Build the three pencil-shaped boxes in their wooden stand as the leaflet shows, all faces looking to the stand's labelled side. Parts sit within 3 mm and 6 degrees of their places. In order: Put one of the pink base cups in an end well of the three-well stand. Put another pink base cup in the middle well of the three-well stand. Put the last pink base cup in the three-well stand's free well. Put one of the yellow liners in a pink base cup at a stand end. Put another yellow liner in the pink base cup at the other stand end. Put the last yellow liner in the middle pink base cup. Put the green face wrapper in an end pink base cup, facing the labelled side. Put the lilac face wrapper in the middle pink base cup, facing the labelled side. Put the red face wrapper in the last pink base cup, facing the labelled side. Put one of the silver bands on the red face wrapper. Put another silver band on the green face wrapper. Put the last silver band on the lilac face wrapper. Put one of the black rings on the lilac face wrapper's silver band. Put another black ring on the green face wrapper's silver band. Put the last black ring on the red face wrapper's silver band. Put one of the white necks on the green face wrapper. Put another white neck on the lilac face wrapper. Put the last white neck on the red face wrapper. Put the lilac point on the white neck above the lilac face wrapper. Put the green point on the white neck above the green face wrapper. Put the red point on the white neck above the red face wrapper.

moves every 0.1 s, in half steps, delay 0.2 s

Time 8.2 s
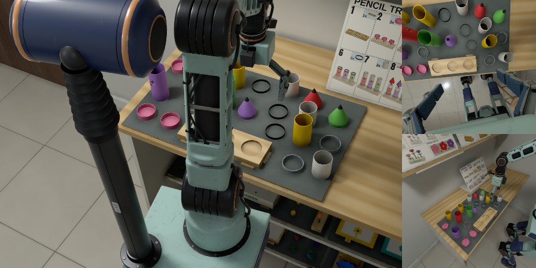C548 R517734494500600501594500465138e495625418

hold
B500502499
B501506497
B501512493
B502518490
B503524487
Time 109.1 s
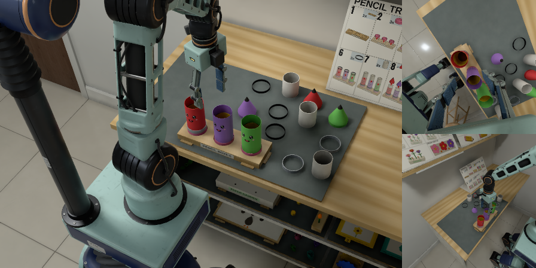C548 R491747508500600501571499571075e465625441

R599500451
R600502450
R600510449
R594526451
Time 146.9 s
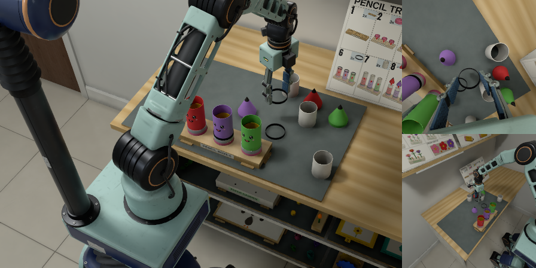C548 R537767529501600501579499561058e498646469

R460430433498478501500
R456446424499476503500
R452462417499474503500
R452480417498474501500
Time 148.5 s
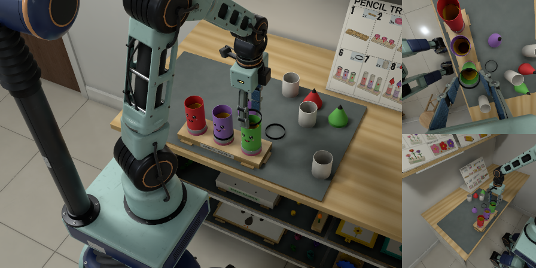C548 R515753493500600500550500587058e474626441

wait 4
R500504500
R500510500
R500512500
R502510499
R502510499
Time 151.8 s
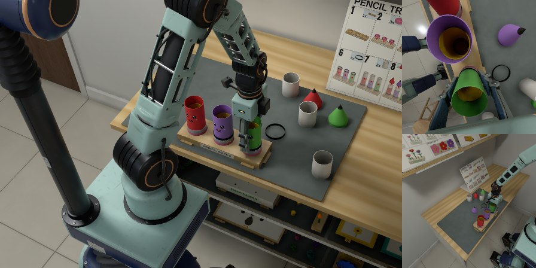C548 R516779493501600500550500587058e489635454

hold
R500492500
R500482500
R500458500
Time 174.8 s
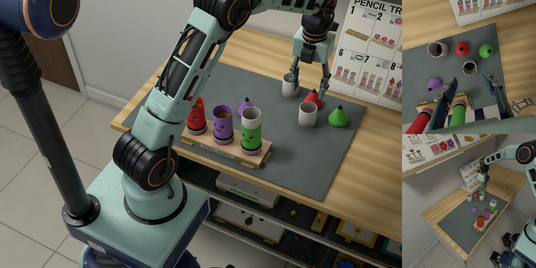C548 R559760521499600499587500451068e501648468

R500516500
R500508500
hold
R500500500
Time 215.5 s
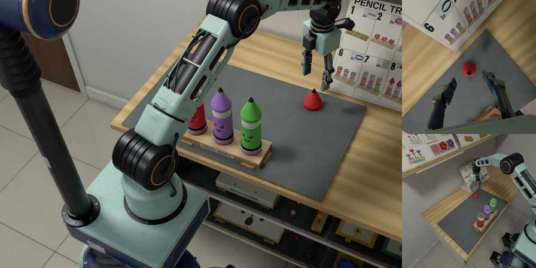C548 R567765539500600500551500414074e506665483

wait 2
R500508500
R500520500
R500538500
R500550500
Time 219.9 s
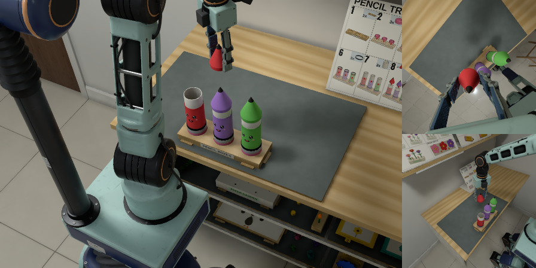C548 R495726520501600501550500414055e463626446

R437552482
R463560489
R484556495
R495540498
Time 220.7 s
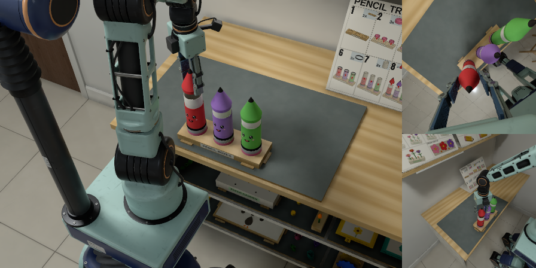C548 R477742516500600500550500414055e460625443

hold
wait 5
R500506500
R500512500
R500514500501500502500
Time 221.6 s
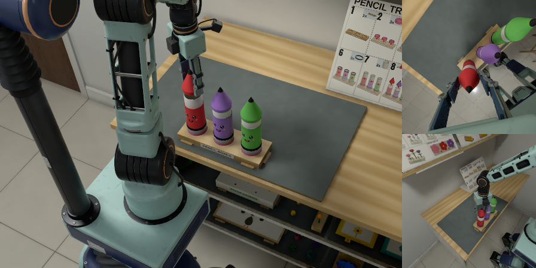C548 R477742516500600500550500414055e460625444

R499514498
R499514498
R500514500
R501514502
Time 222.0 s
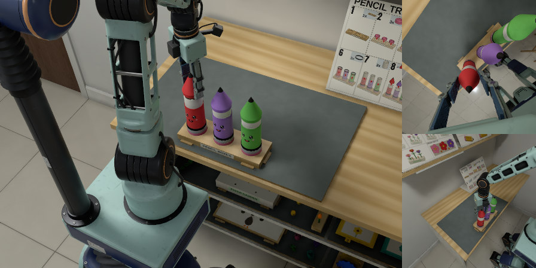C548 R477745515499600501550501414055e460625445

R500514500
R500514500
R500512500
hold
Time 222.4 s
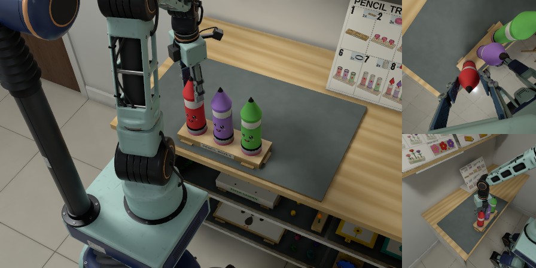C548 R477749516499600500550501414055e461626447

R500502500
hold
hold
R500500500500500500514
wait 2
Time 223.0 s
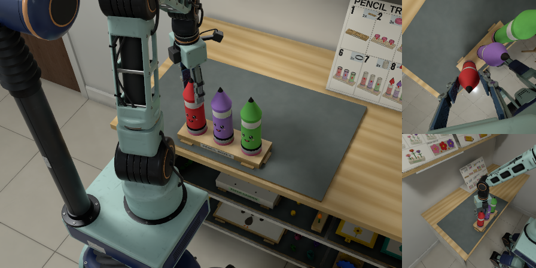C548 R477750516499600501550501414055e461626448

hold
hold
hold
R500494500
R500482500
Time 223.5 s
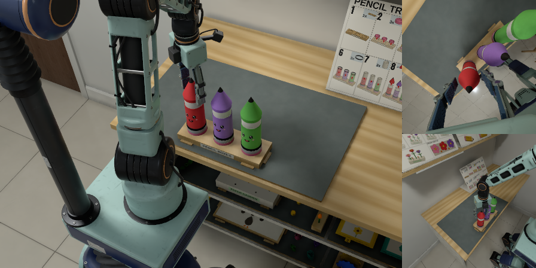C548 R477750516499600501550501414070e461626448

R500458500
R501428502
R501408502
R500402500
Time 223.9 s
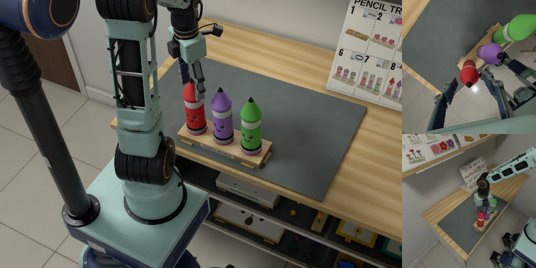C548 R477743516499600501550501414070e460625445

R500402500498500501500
R500400500
R500424500
R500462500
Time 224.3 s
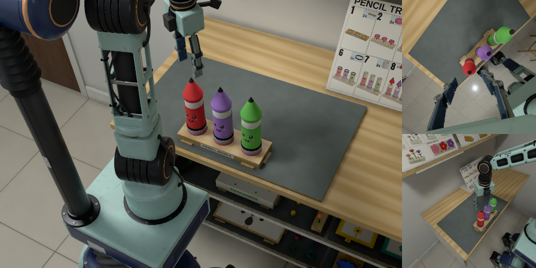C548 R477722516499600501550501414070e458624435

R501494502
R501500502498500501509
R500472500
R500432500500500500525
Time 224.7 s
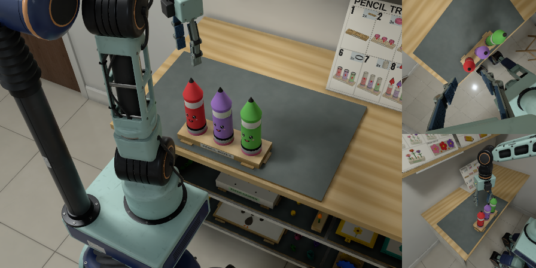C548 R477714516499600500550501414070e457623432

R494420492
R500500500500500500512
hold
hold
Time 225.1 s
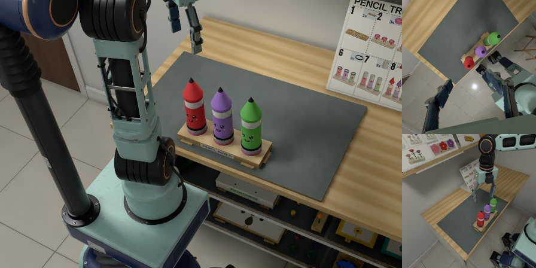C548 R476702515499600501550502414097e457623430

hold
hold
hold
hold
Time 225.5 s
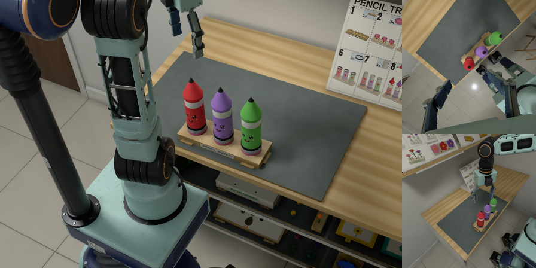C548 R477707516499600500550501414100e457623431

hold
hold
hold
hold
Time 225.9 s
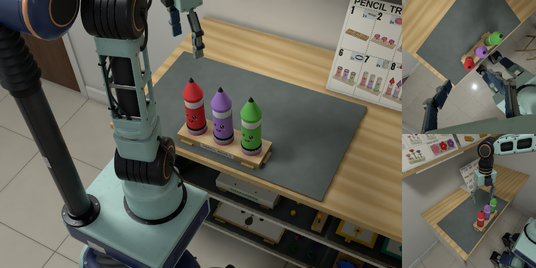C548 R477707516499600500550501414100e457623431

hold
hold
hold
hold
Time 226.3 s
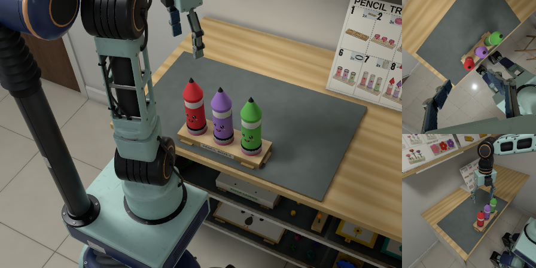C548 R477707516499600500550501414100e457623431

done
